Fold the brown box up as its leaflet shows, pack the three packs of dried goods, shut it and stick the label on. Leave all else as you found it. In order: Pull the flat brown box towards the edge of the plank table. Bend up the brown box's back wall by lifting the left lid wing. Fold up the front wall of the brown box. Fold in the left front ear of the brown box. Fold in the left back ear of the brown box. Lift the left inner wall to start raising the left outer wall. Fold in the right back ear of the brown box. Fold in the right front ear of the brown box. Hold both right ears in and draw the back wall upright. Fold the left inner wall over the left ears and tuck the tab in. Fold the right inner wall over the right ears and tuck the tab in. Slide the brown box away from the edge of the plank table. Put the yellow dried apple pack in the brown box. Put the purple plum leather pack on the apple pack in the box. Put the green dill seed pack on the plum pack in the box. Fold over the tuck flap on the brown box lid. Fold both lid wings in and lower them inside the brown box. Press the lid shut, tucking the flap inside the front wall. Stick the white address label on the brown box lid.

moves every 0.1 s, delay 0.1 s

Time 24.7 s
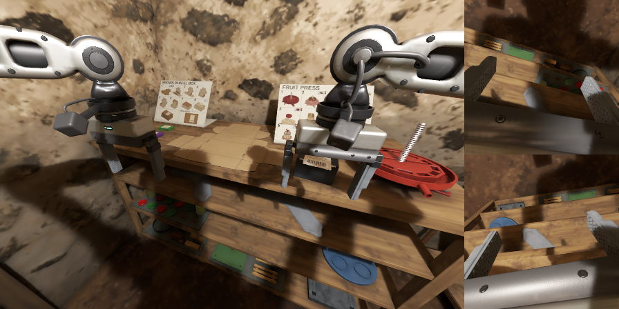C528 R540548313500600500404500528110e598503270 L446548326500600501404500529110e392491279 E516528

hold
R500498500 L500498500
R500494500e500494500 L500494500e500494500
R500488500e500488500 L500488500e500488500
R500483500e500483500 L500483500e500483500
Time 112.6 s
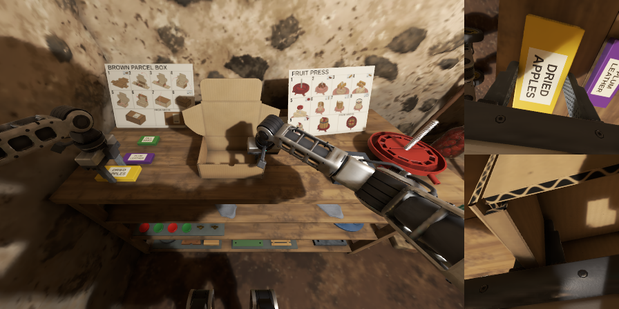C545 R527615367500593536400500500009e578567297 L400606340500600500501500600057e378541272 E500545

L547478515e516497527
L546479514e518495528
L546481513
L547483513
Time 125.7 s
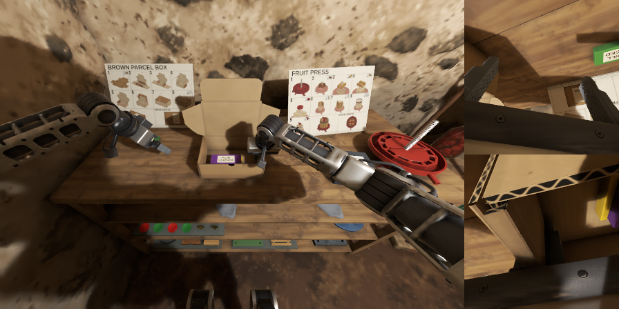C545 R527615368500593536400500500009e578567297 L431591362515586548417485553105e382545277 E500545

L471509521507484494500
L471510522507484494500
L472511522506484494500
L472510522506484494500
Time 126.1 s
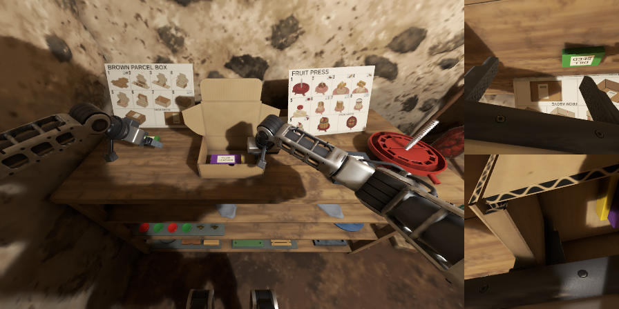C545 R527615368500593536400500500009e578567297 L418595371510580559405489531105e381547274 E500545

L471510522507485494500
L471510522507485494500
L474509520506485494500
L484506512504491497500
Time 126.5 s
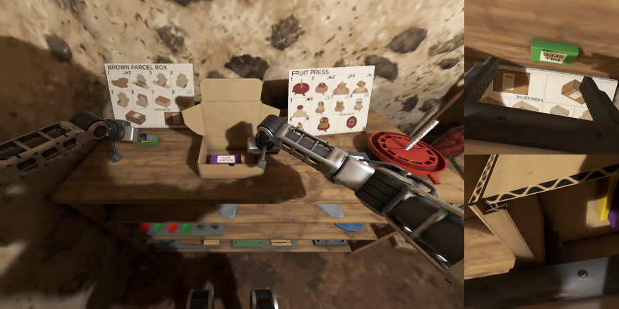C545 R527615367500593536400500500009e578567297 L405599381502573568400497507105e383551275 E500545

L495502504
L499500500500499500500
hold
hold
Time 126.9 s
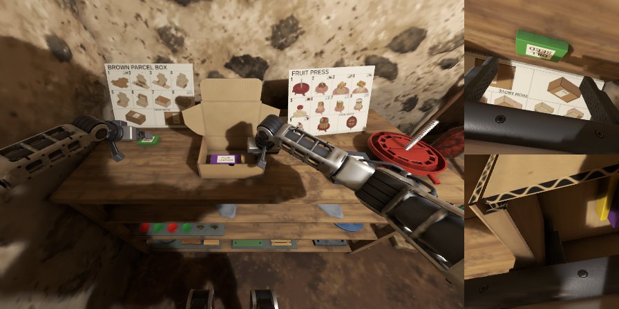C545 R527615368500593536400500500009e578567297 L401600384499571571400500498105e384552276 E500545

L501514514500502500500
L502527526500503500500e521509524
L503526525
L501518519500501500500
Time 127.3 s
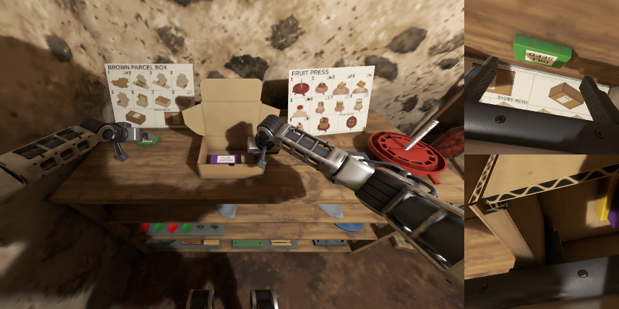C545 R527615367500593536400500500009e578567297 L401607390500571570400500500105e388555281 E500545

L500517516
L500515515
L500509510
hold
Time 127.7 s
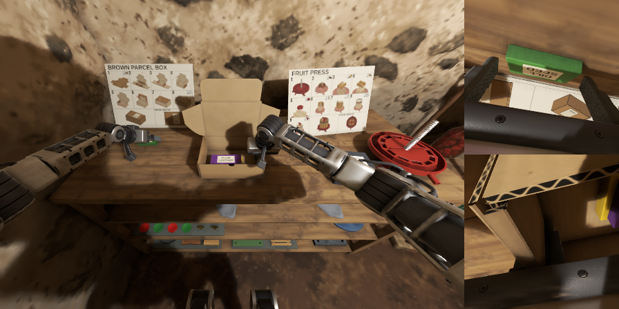C545 R527615367500593536400500500009e578567297 L402614397501571570400500501105e397558289 E500545

hold
L500500500500500501497
hold
L500501500500500500497
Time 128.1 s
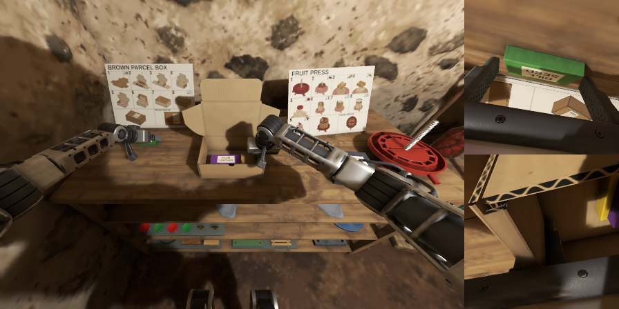C545 R527615368500593536400500500009e578567297 L401615398501571571400500501102e398558289 E500545

hold
L500501500500500500497
hold
L500500500500500500497
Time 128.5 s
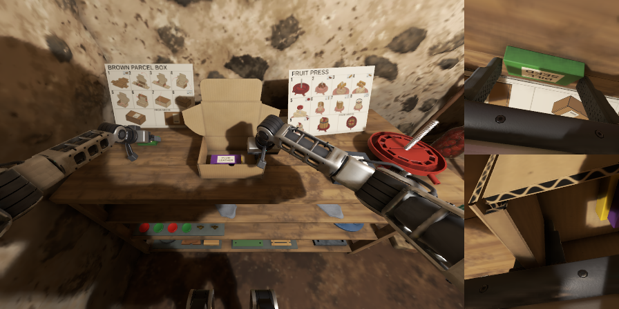C545 R527615368500593536400500500009e578567297 L401615398501571571400500501096e398558289 E500545

hold
L500501501500500500497
hold
L501500501500500500497
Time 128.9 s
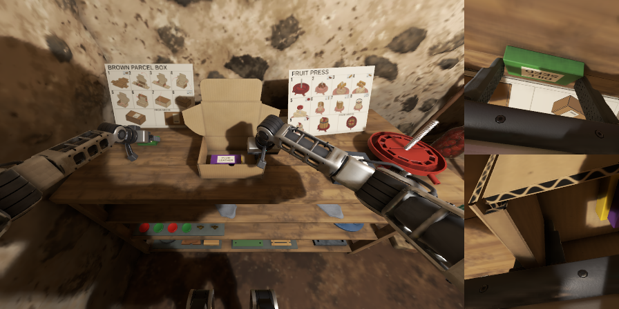C545 R527615368500593536400500500009e578567297 L401615398501571571400500501090e398558289 E500545

L500500500
L500500500500500500497
L500501500
L500501500500500500497
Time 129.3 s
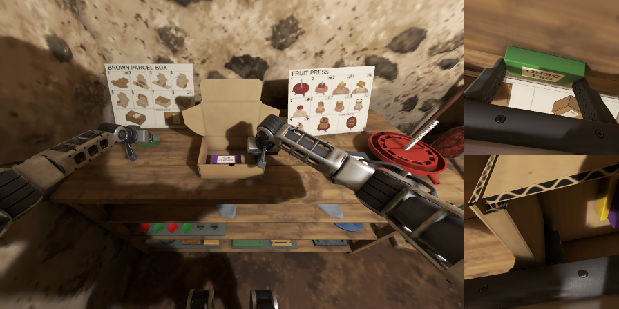C545 R527615368500593536400500500009e578567297 L402615398501571571400500501085e398558289 E500545

hold
L500498501
L500481501
L500465501
L500474500
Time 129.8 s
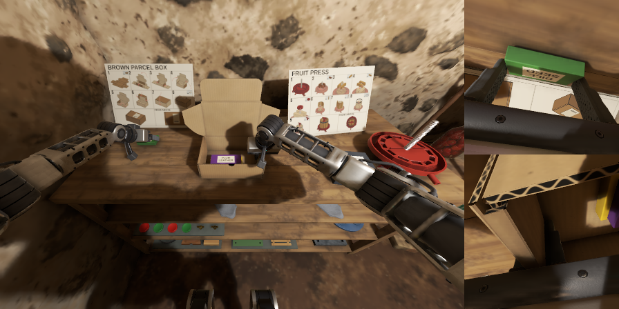C545 R527615367500593536400500500009e578567297 L402611398501571571400500501084e397557289 E500545

L500492501
L500500501
hold
L502499498
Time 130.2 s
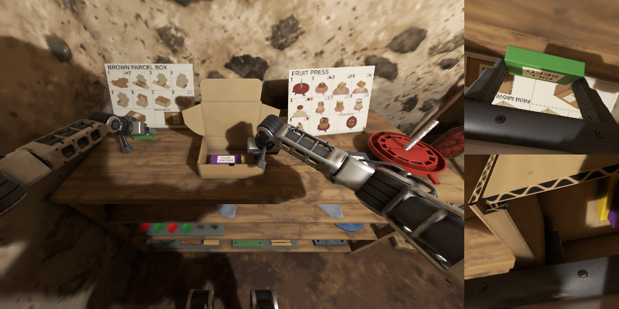C545 R527615367500593536400500500009e578567297 L401605398501571571400500501084e395554288 E500545

L514494483
L526488467
L531485461
L532484461
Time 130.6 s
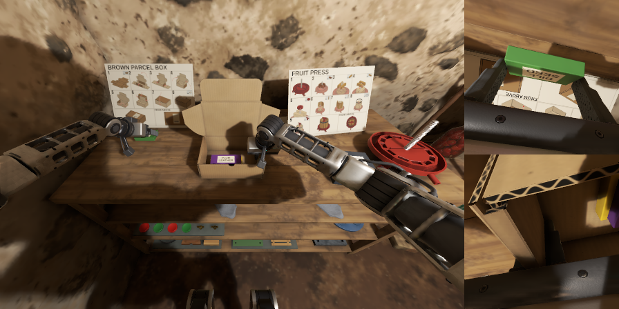C545 R527615368500593536400500500009e578567297 L407602390501571571400499501084e389554282 E500545

L533485460e484492481
L533486460
L534486462
L536486464
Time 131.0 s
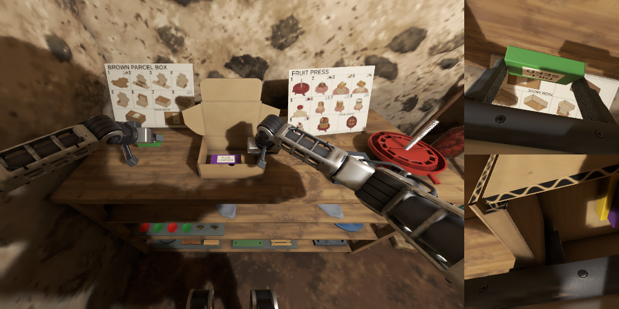C545 R527615368500593536400500500009e578567297 L422594373501570571400500501084e382551273 E500545

L542488470499500500500
L547491478
L551495489
L553497498e530514532
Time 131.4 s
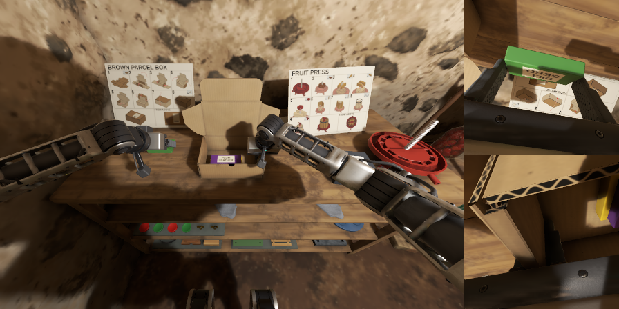C545 R527615368500593536400500500009e578567297 L440589359501571571400500501084e383553275 E500545

L555499502e536513535
L554500503e540512533
L554500504e542511530
L554500505
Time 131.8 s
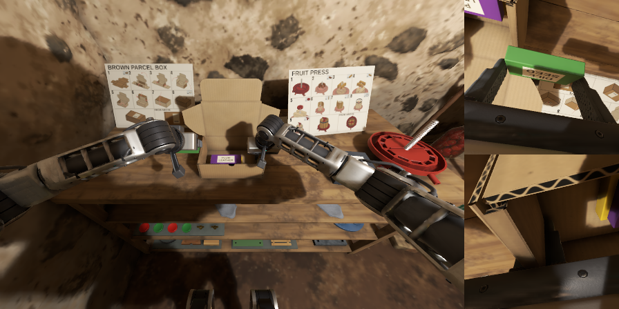C545 R527615367500593536400500500009e578567297 L463588359500571571400500501084e399559289 E500545

L553504505
L549509506
L533525508
L515540510e515513498
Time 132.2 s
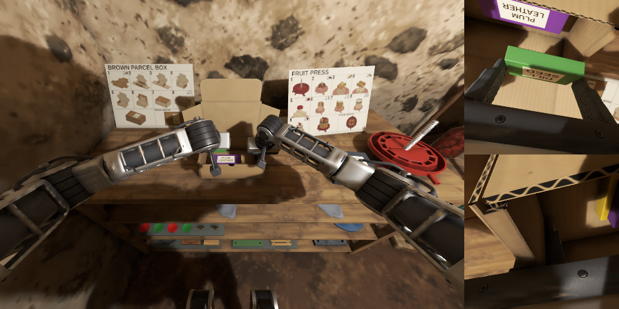C545 R527615367500593536400500500009e578567297 L487590361500571571400500501084e419564299 E500545

L504539507e505511495
L501528502500501500515e501509495
L499516500
hold
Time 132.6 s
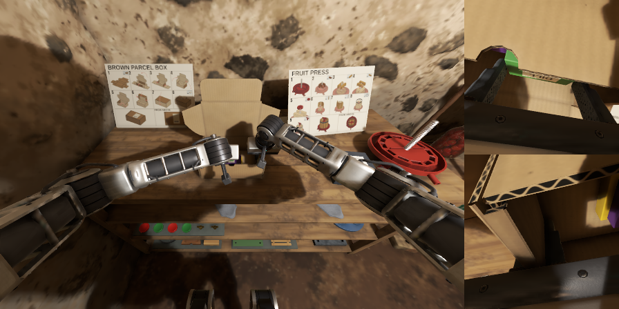C545 R527615367500593536400500500009e578567297 L491605363501571571400500501092e424568298 E500545

hold
hold
hold
L500477499
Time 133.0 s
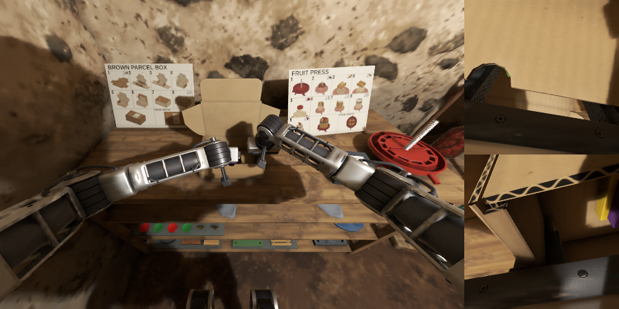C545 R527615367500593536400500500009e578567297 L491606363501571571400500502099e423569298 E500545

L500455497500501500511
L500450497499505504500e496476512
L499456498498509508500e497473513
L499464499498512510500e496475511
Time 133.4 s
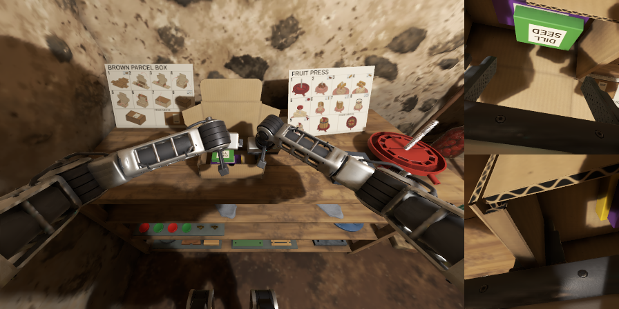C545 R527615367500593536400500500009e578568297 L491588362502571570400496507110e422563301 E500545

L499472499497514511500
L498475500497515511500
L498476500497515511500
L499476499497515511500
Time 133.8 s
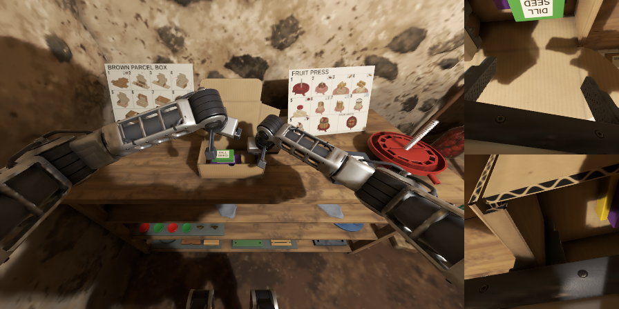C545 R527615367500593536400500500009e578567297 L490575362504574567406480528110e420552305 E500545

L499476499498515511500
L498476500498514511500
L498476500497514511500
L499476499497515511500
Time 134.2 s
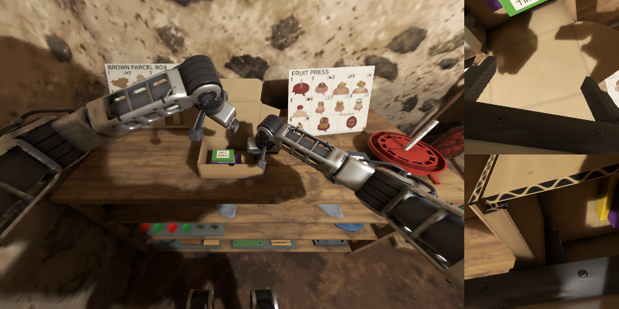C545 R527615367500593536400500500009e578567297 L489564361506577563420466549110e419543307 E500545

L499476499498515511500
L498476500498515511500
L498477502497515511500
L499479505497515511500
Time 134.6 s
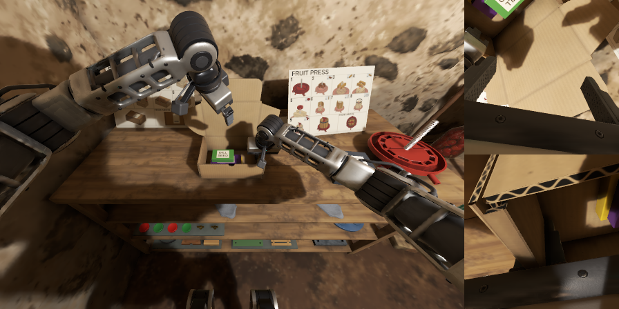C545 R527615367500594535400500500009e578567297 L488553361506581559440456567110e420535308 E500545

L499480507498514511500
L499481510498514511500
L499483514498515512500
L500485517498515512500
